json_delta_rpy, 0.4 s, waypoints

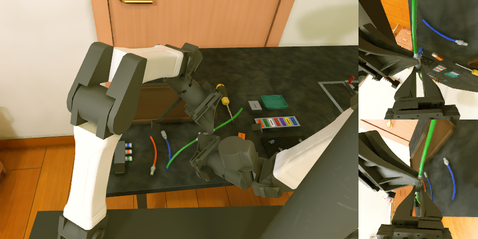R 336 16 126, 73 55 -39, -16 -42 -89, 13. L 353 -1 140, -19 -73 -66, 87 18 -45, 12. Camera -144 144 701, 69 -8 -72, -5 -100 6

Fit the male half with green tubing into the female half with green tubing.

{"right": {"position": {"x": 0.5, "y": -1.0, "z": 0.4}, "rotation": {"roll": -0.2, "pitch": -0.3, "yaw": -0.3}, "grip": 0.11}, "left": {"position": {"x": -1.1, "y": 3.4, "z": -1.4}, "rotation": {"roll": 0.8, "pitch": 0.5, "yaw": 0.3}, "grip": 0.10}}
